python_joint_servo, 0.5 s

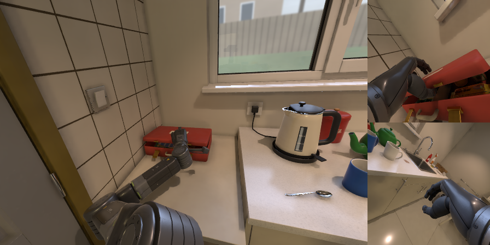R joints 94 40 -82 131 33 -89 83, 484 -80 1023, 42 5 -90, 90 10 43, 20, tips 15 29 124, 23 64 125, 6 65 125, -10 40 66, -21 39 60. L joints -42 40 59 112 -20 -60 75, 186 788 953, 12 76 -64, -10 -63 -77, 50, tips 15 -14 125, 23 -79 125, 6 -79 125, -10 -40 66, -22 -39 59. Torso joints 245. Base. Head 76 23. Camera 56 92 1368, 19 89 -41, 97 -24 -8
right.servo_j([1.644, 0.695, -1.433, 2.289, 0.573, -1.545, 1.444])
right.gripper.move(0.020)
right.move_thumb(0.015, 0.029, 0.124)
right.move_index(0.023, 0.064, 0.125)
right.move_middle(0.006, 0.065, 0.125)
right.move_ring(-0.010, 0.040, 0.066)
right.move_little(-0.021, 0.039, 0.060)
left.servo_j([-0.725, 0.701, 1.021, 1.951, -0.350, -1.055, 1.312])
left.gripper.move(0.050)
left.move_thumb(0.015, -0.014, 0.125)
left.move_index(0.023, -0.079, 0.125)
left.move_middle(0.006, -0.079, 0.125)
left.move_ring(-0.010, -0.040, 0.066)
left.move_little(-0.022, -0.039, 0.059)
torso.move(0.245)
base.move(0.000, 0.000, 0.000)
head.move(1.331, 0.401)

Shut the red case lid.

right.move_middle(0.006, 0.064, 0.125)
right.move_little(-0.021, 0.040, 0.060)
left.servo_j([-0.720, 0.698, 1.014, 1.951, -0.353, -1.058, 1.313])
left.move_thumb(0.016, -0.015, 0.125)
left.move_little(-0.021, -0.039, 0.059)
